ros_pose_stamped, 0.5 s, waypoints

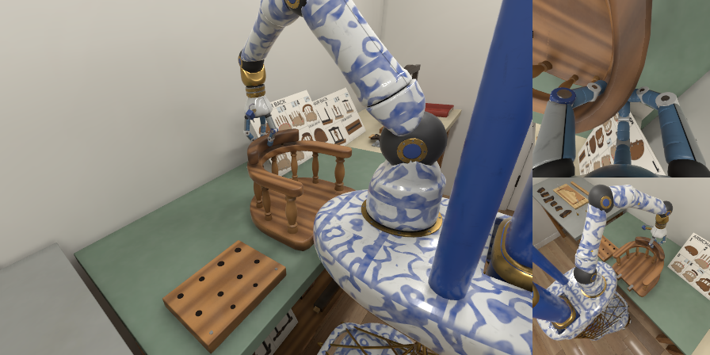R 529 -80 219, -2 -2 -100, 100 -2 -2, 23, tips 0 -31 146, 9 11 142, -8 10 142. Base. Camera -66 538 537, 61 -64 -47, -75 -65 -9
pose: {position: {x: 0.5285, y: -0.0802, z: 0.2189}, orientation: {x: 0.715, y: 0.699, z: -0.016, w: 0.000}}
gripper: {position: 0.0227}
thumb: {thumb_x: 0.0000, thumb_y: -0.0309, thumb_z: 0.1464}
index: {index_x: 0.0093, index_y: 0.0106, index_z: 0.1418}
middle: {middle_x: -0.0082, middle_y: 0.0101, middle_z: 0.1416}
base: {forward: 0.0000, left: 0.0000, turn_left: 0.000}

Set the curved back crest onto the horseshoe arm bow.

pose: {position: {x: 0.5280, y: -0.0802, z: 0.2083}, orientation: {x: 0.715, y: 0.699, z: -0.016, w: -0.001}}
gripper: {position: 0.0077}
thumb: {thumb_x: 0.0000, thumb_y: -0.0209, thumb_z: 0.1433}
index: {index_x: 0.0083, index_y: 0.0066, index_z: 0.1408}
middle: {middle_x: -0.0083, middle_y: 0.0061, middle_z: 0.1406}
base: {forward: 0.0000, left: 0.0001, turn_left: 0.000}
